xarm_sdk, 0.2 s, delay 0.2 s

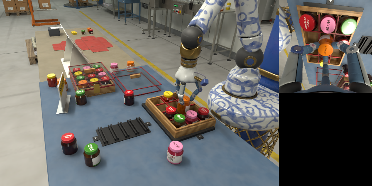R 395 7 111, -5 -2 -100, 90 -43 -4, 37, tips 0 -27 146, 23 13 146, -22 13 146. Base. Camera 882 579 545, -38 -78 -49, -90 43 2
arm.set_servo_cartesian([395.1, 7.0, 111.1, -177.9, 2.2, 64.3])
arm.set_gripper_position(220)
arm.move_thumb(0.0, -26.6, 146.5)
arm.move_index(22.9, 13.4, 146.4)
arm.move_middle(-22.4, 13.2, 146.1)
base.move(0.0, 0.0, 0.0)

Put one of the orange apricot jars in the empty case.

arm.set_servo_cartesian([395.5, 6.4, 80.5, -177.9, 1.7, 64.3])
arm.set_gripper_position(131)
arm.move_thumb(0.0, -10.7, 140.5)
arm.move_index(4.0, 1.6, 137.5)
arm.move_middle(-5.3, 1.4, 137.1)
base.move(0.0, -0.2, 0.0)
